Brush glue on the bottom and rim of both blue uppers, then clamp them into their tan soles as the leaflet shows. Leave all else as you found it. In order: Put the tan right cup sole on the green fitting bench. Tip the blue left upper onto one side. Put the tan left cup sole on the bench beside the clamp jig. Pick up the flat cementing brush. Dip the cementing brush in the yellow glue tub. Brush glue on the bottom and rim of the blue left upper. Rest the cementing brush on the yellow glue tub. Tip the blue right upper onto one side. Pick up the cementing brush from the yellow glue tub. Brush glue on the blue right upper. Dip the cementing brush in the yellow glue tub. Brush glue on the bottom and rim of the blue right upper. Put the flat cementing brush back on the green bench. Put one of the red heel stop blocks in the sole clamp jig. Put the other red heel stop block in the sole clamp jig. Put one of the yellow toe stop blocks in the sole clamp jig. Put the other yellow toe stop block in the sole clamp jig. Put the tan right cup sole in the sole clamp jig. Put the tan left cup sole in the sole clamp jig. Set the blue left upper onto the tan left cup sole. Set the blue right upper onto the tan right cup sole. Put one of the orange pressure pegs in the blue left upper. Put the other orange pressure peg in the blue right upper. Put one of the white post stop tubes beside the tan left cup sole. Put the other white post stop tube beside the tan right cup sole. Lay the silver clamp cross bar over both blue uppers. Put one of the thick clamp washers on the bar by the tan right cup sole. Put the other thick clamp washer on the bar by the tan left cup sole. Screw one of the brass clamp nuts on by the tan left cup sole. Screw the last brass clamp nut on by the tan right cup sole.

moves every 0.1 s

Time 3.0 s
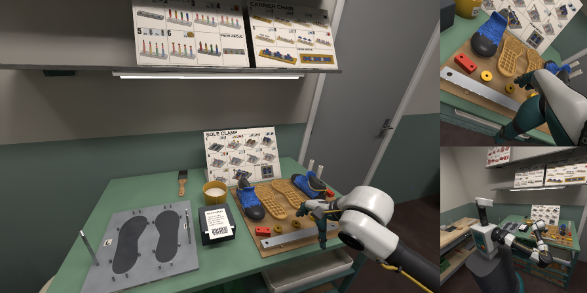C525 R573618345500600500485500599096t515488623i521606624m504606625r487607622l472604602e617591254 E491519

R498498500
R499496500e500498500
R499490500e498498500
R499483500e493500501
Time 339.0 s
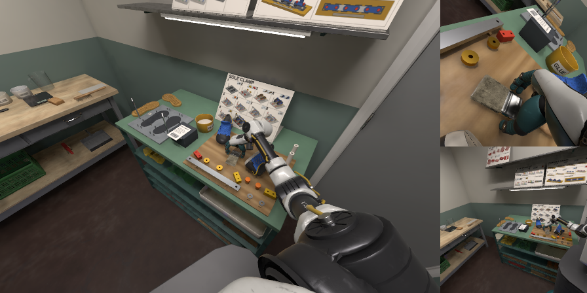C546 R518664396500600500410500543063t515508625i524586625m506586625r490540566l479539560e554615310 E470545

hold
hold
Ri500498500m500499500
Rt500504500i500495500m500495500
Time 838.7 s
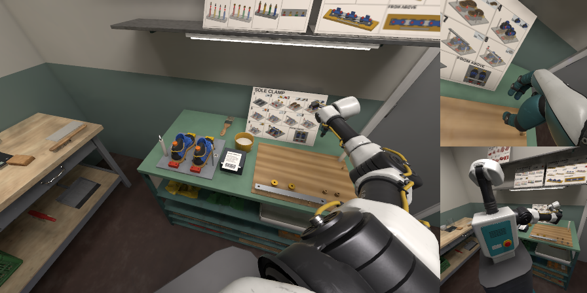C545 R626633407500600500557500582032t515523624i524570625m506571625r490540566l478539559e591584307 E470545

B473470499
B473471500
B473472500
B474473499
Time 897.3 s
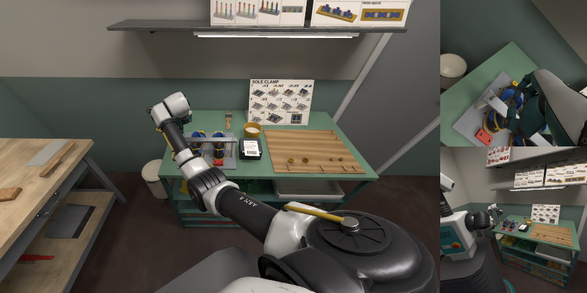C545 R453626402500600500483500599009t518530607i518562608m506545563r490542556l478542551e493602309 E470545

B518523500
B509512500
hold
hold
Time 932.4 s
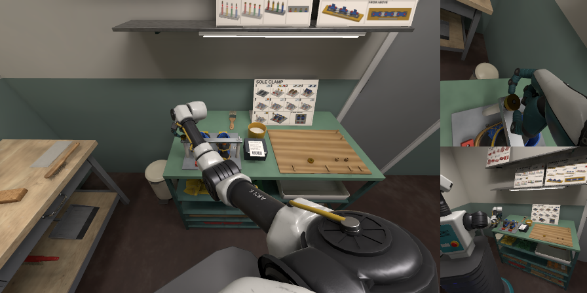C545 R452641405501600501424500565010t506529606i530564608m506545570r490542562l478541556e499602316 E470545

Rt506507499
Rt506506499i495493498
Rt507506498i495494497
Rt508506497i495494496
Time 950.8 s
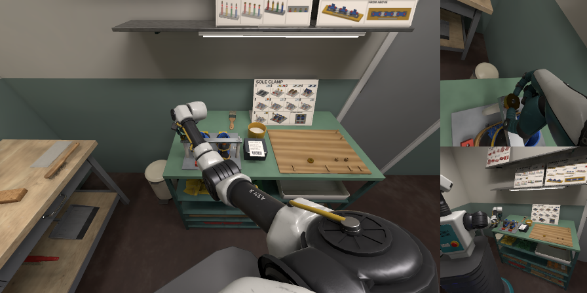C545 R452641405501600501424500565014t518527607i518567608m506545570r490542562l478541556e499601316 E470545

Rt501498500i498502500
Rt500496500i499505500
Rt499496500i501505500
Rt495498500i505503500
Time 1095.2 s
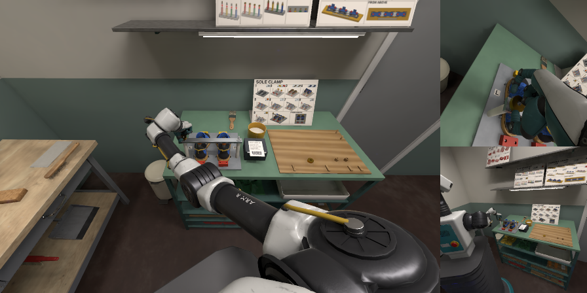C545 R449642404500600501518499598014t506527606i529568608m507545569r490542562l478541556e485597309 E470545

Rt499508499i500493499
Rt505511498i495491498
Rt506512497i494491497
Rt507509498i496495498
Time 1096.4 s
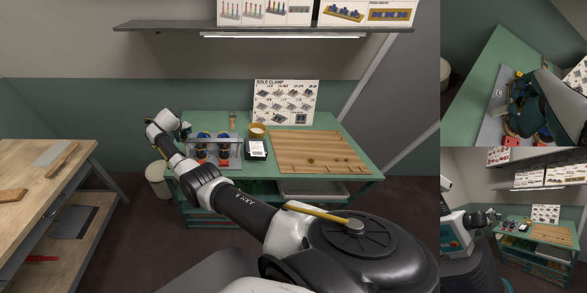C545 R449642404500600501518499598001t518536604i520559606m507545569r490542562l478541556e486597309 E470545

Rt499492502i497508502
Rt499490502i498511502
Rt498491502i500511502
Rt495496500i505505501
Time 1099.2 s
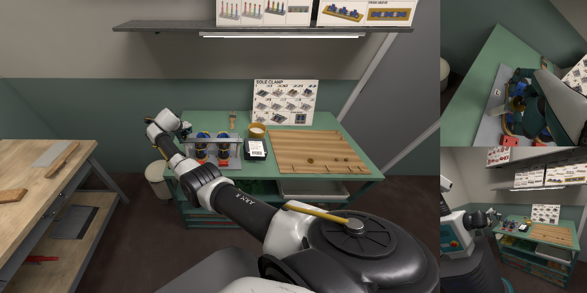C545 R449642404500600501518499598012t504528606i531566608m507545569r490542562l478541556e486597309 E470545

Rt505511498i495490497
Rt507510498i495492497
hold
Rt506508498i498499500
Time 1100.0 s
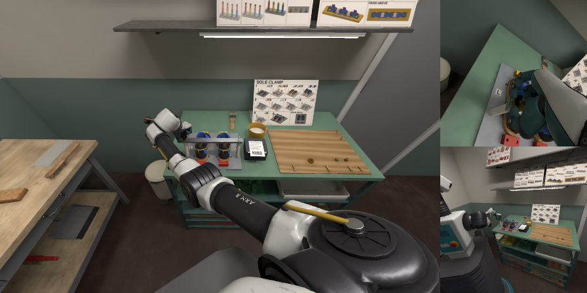C545 R449642404500600501518499598003t514534606i523558606m507545569r490542562l478541556e486597310 E470545

Rt504504497i496500500
Rt503503498
Rt500494501i496507502
Rt500492502i498509502
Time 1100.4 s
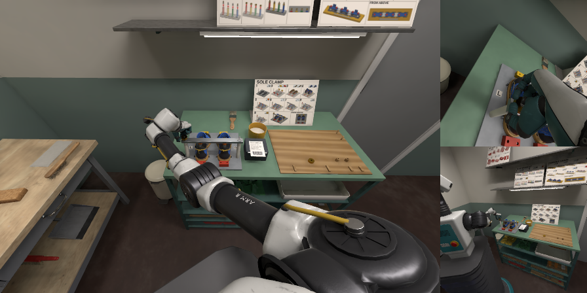C545 R449642404500600501518499598002t518535604i519560606m507545569r490542562l478541556e486597309 E470545

Rt499491502i498511502
Rt498495501i501507501
Rt494498500i506503500
Rt489501500i511498500
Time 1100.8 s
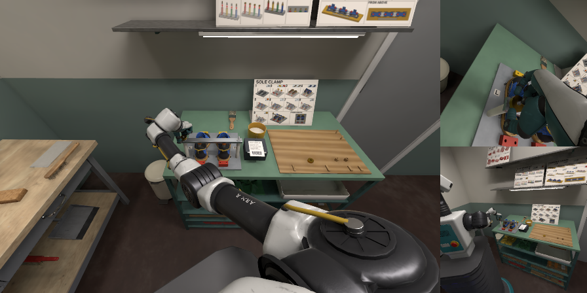C545 R450642404500600501518499598016t515527606i520570608m507545569r490542562l478541556e485597309 E470545

Rt487503500i512495500
Rt491504500i508494500
Rt497507499i501493499
Rt504510498i496492498
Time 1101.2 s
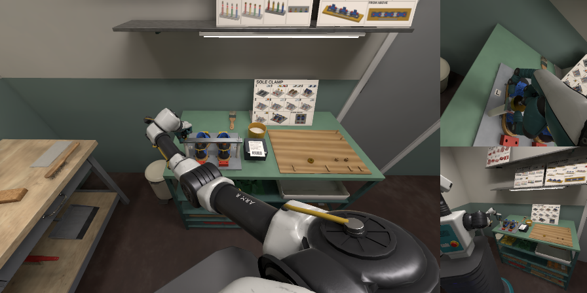C545 R449642404500600501518499598011t503529606i531564608m507545569r490542562l478541556e486597310 E470545

Rt506512497i494491497
Rt507509498i496494498
Ri498498499
Rt506507497i497499499
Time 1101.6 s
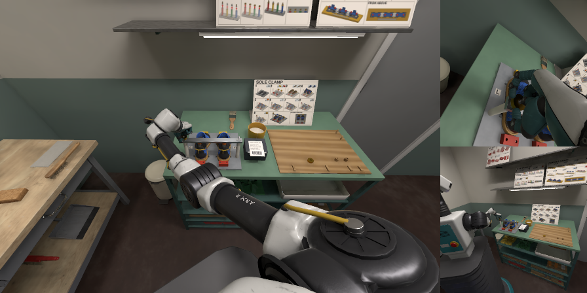C545 R449642404500600501518499598005t508532607i526557606m507545569r490542562l478541556e485597310 E470545

Rt506506496i497500499
Rt507506496i496500499
Rt506504496i496500499
Rt504504497i496500500
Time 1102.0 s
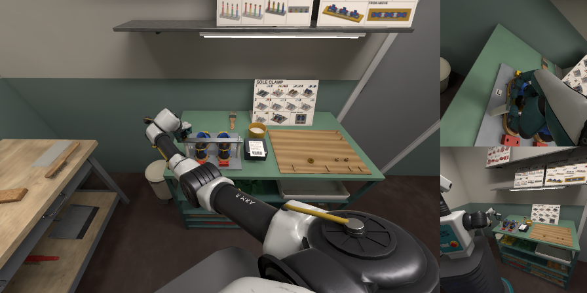C545 R449642404500600501518499598003t515534606i522559606m507545569r490542562l478541556e486597310 E470545

Rt504503498i497500500
Ri498499500
Rt499493502i497508502
Rt499490502i498511502
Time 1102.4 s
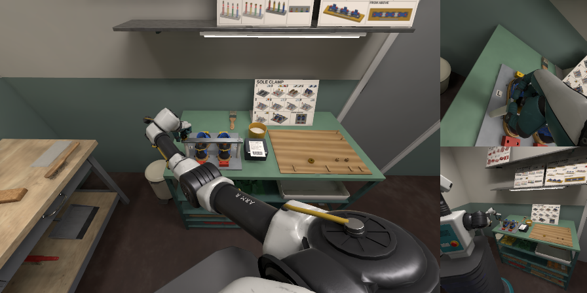C545 R449642404500600501518499598002t519535604i519560607m507545569r490542562l478541556e486597309 E470545

Rt498491502i499511502
Rt495496500i503506501
Rt490500500i509500500
Rt487502500i512496500
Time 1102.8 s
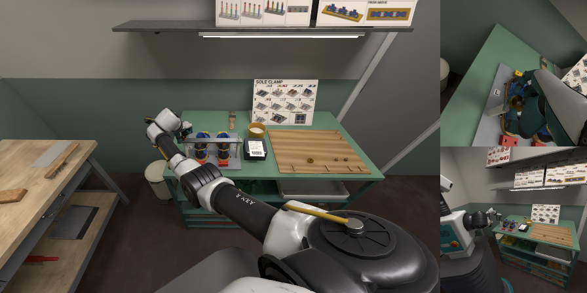C545 R450642404500600501518499598015t513527606i522570608m507545569r490542562l478541556e485597309 E470545

Rt489503500i511495500
Rt495505499i504494499
Rt502509498i498492498
Rt506512498i494490497
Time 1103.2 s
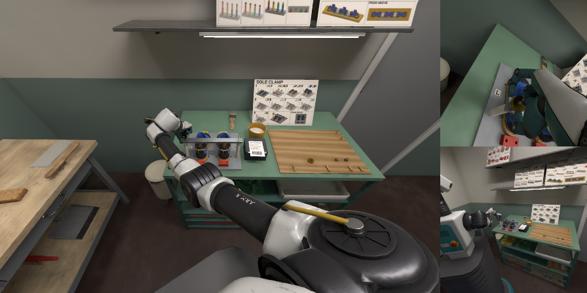C545 R450642404500600501518499598010t503529606i531563608m507545569r490542562l478541556e486597310 E470545

Rt508510498
hold
Rt506507497i497499499
Rt505507497
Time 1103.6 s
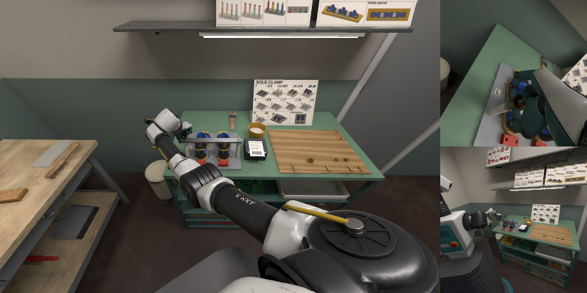C545 R449642404500600501518499598005t509532607i526557606m507545569r490542562l478541556e485597310 E470545

Rt506506496i496500499
Rt507505496i496500499
Rt505504496i496500499
Rt504503497i496500500
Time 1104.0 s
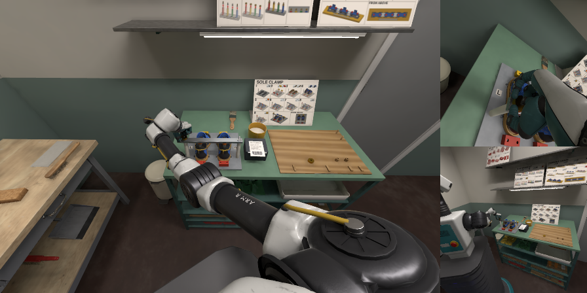C545 R449642404500600501518499598003t516534606i522559606m507545569r490542562l478541556e486597309 E470545

Rt503503498
Rt500494502i497507502
Rt499491502i498510502
Rt499491502i498511502
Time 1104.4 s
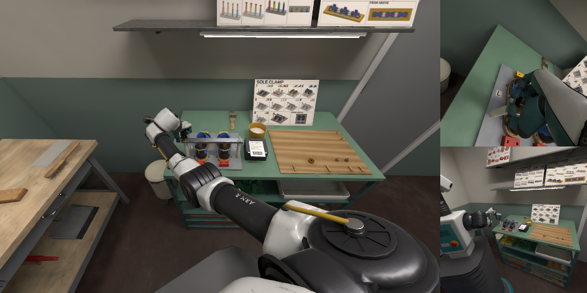C545 R449642404500600501518499598008t518531605i518564607m507545569r490542562l478541556e486597309 E470545

Rt497495500i501507501
Rt493499500i507502500
Rt488501500i512497500
Rt487503500i512495500
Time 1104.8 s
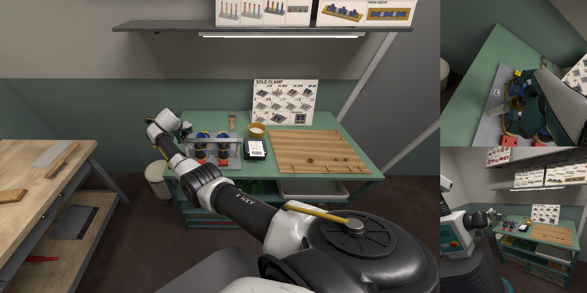C545 R449642404500600501518499598015t511527606i525569608m507545569r490542562l478541556e485597309 E470545

Rt492505500i507494500
Rt499508499i500493499
Rt505511498i495491497
Rt507512497i494491497
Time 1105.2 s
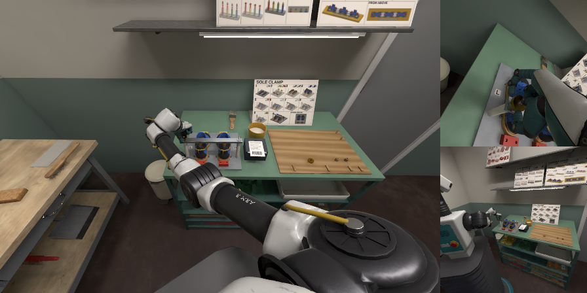C545 R450642404500600501518499598008t504530606i529561607m507545569r490542562l478541556e486597310 E470545

Rt507509498i496495498
hold
Rt506507497i497499499
Rt506506496i497499499
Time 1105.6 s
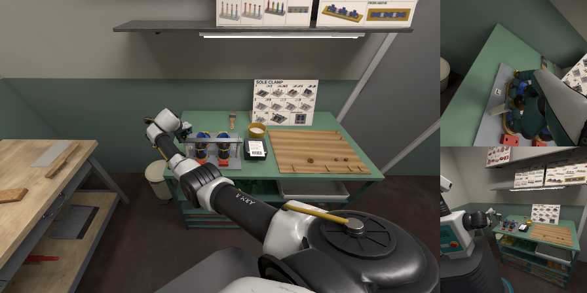C545 R449642404500600501518499598005t508532608i526558606m507545569r490542562l478541556e485597310 E470545

Rt507506496i496500499
Rt506505496i496499499
Rt505504497i496500500
Rt504503497i496500500
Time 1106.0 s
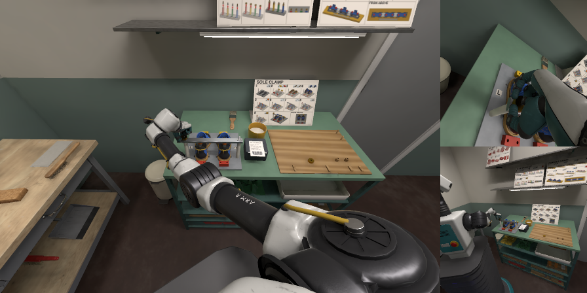C545 R449642404500600501518499598002t517535605i521559606m507545569r490542562l478541556e486597309 E470545

hold
Rt499492502i497509502
Rt499490502i499512502
Rt498491502i500511502
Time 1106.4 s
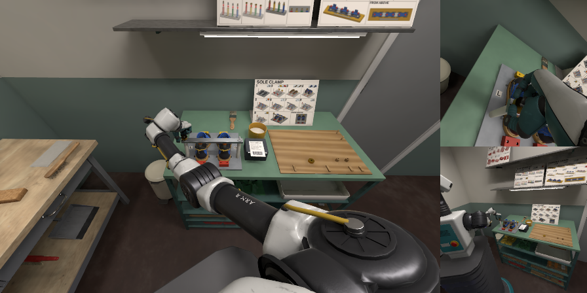C545 R449641404500600501518499598010t518530605i518565607m507545569r490542562l478541556e486597309 E470545

Rt495496501i505505501
Rt489500500i509499500
Rt487502500i512496500
Rt490504500i509494500
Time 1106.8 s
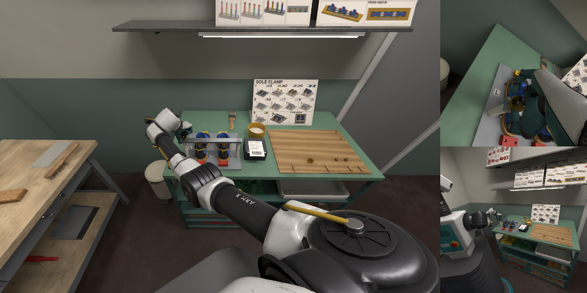C545 R449642404500600501518499598015t508527606i527568608m507545569r490542562l478541556e485597309 E470545

Rt496506499i503493499
Rt502510499i497492498
Rt506512498i494491497
Rt507510498
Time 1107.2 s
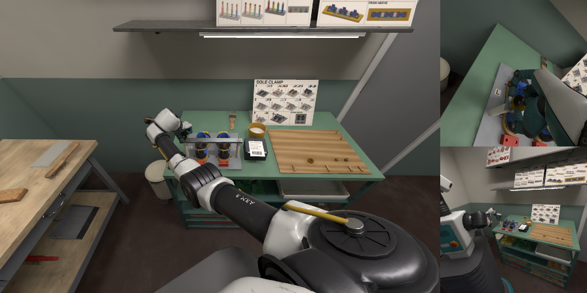C545 R449642404500600501518499598006t505531607i528559607m507545569r490542562l478541556e486597310 E470545

Ri497497499
Rt506507497
Rt506506496i497499499
Rt507506496i497500499
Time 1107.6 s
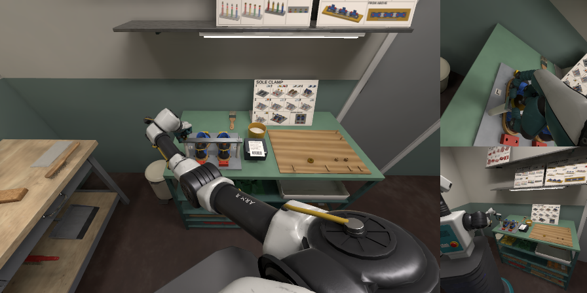C545 R449642404500600501518499598004t510532608i525558607m507545569r490542562l478541556e485597310 E470545

Rt507505496i496500499
Rt505504497i496500500
Rt504503497i496500500
R504498500
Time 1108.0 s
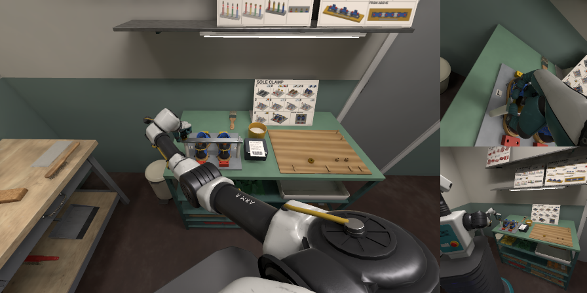C545 R449642404500600501518499598001t518536604i520559606m507545569r490542562l478541556e486597309 E470545

Rt499493502i497507502
Rt499491502i498511502
Rt499491502i499511502
Rt497496500i503507501
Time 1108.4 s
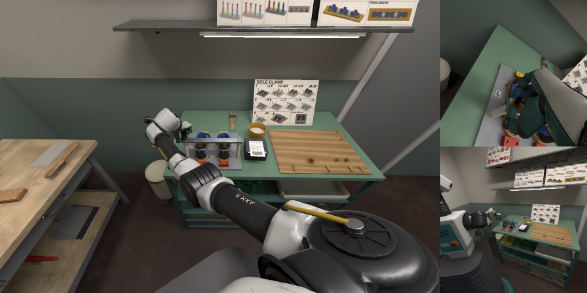C545 R450642404501600501518499598013t517528606i518568608m507545569r490542562l478541556e486597309 E470545

Rt492499500i508501500
Rt487502500i511497500
Rt487503500i510495500
Rt493505500i505494500
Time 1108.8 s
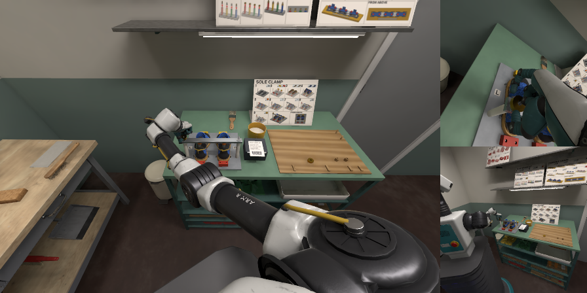C545 R449642404500600501518499598014t506527606i529567608m507545569r490542562l478541556e485597309 E470545

Rt500508499i499492499
Rt506511498i496491497
Rt508510498i495492497
Ri497496498
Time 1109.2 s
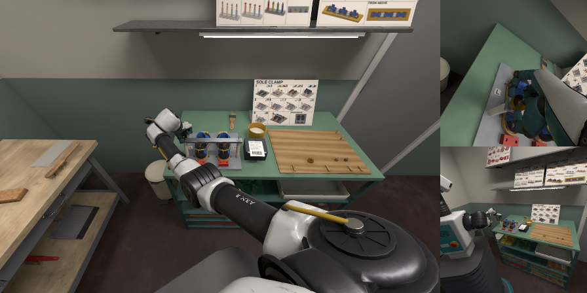C545 R450642404500600501518499598005t506531607i527557606m507545569r490542562l478541556e485597310 E470545

Rt506508497i497499499
Rt506507497i497499499
Rt506506496i496500499
Rt507506496i496499499
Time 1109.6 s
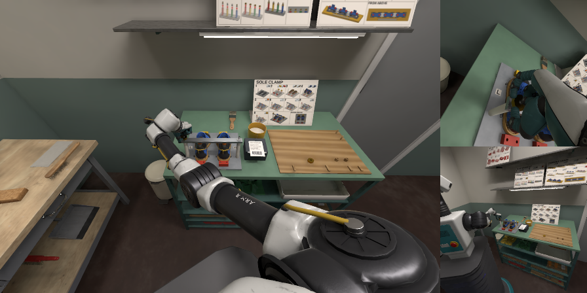C545 R449642404500600501518499598004t512533607i524558606m507545569r490542562l478541556e486597310 E470545

Rt505504496i496500499
Rt504504497i496500500
Rt504503497
Rt500494501i497507502
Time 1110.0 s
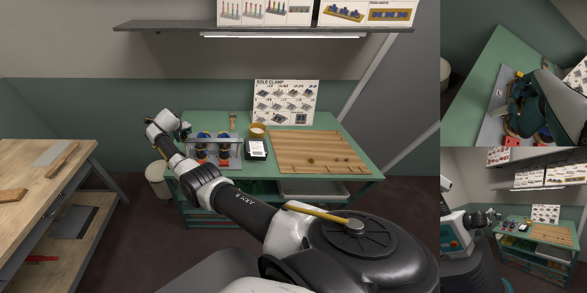C545 R449642404500600501518499598001t518536604i519559606m507545569r490542562l478541556e486597309 E470545

Rt499492502i498509502
Rt499491502i498511502
Rt498495501i501507501
Rt494498500i506503500
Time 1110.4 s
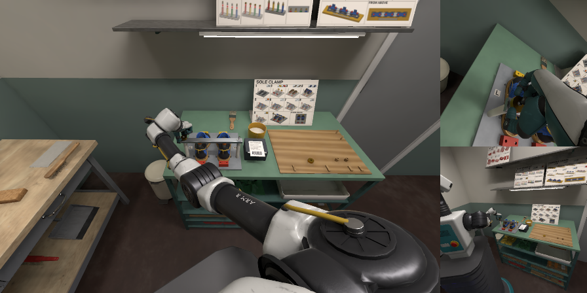C545 R450642404501600501518499598015t517527606i518570608m507545569r490542562l478541556e486597309 E470545

Rt489501500i511498500
Rt487503500i512495500
Rt491504500i508494500
Rt497507499i501493499
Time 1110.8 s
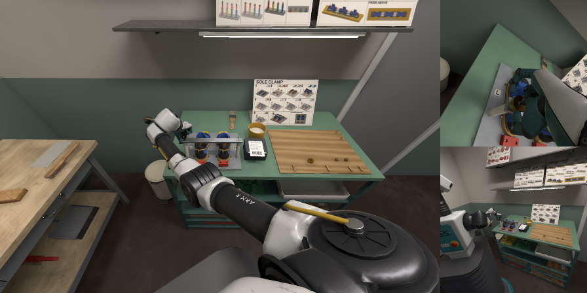C545 R449642404500600501518499598013t504528606i531566608m507545569r490542562l478541556e486597309 E470545

Rt504510498i496491498
Rt506512497i494491497
Rt507509498i496494498
Ri498498499
